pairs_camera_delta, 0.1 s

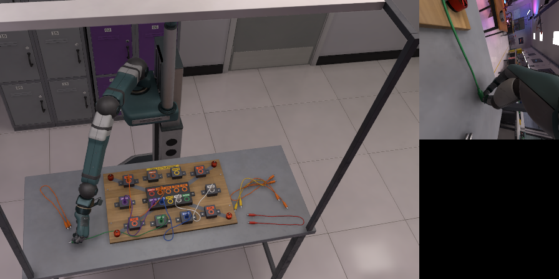R -578 435 1944, -57 67 47, 34 72 -61, 0, tips 12 40 123, 17 51 124, 7 45 63. Base. Camera 1846, 10 -63 -77

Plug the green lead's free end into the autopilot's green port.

position x=+3 y=+8 z=+4 rotation rx=-2.5 ry=-8.2 rz=-0.1 grip=+1 thumb thumb_x=+4 thumb_y=+3 thumb_z=-1 index index_x=+0 index_y=-2 index_z=-1 middle middle_x=+0 middle_y=-1 middle_z=+3 | base forward=+0 left=+0 turn_left=+0.0
